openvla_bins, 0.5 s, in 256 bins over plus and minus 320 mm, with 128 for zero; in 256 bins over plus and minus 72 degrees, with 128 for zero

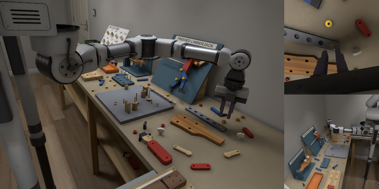R 332 80 738, -5 91 42, 89 23 -40, 19. Base. Camera 440, 5 -90 -43

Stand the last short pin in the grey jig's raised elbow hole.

128 131 129 128 127 128 43 128 128 128
